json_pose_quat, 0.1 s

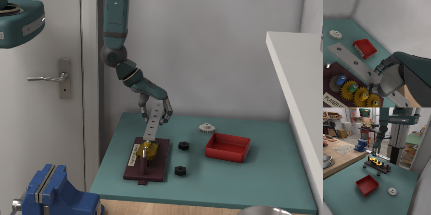R 506 35 140, 3 4 -100, 100 -1 3, 27, tips 15 25 124, 20 67 125, 4 67 125. Camera 639 -1455 775, -7 93 -37, 100 9 3
{"arm": {"position": [0.506, 0.035, 0.140], "rotation": [0.002, -0.709, -0.705, -0.024], "gripper": 0.027, "thumb": [0.015, 0.025, 0.124], "index": [0.020, 0.067, 0.125], "middle": [0.004, 0.067, 0.125]}}

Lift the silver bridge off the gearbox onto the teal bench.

{"arm": {"position": [0.551, 0.035, 0.145], "rotation": [0.003, -0.709, -0.705, -0.025], "gripper": 0.012, "thumb": [0.017, 0.042, 0.119], "index": [0.021, 0.057, 0.123], "middle": [0.004, 0.061, 0.123]}}
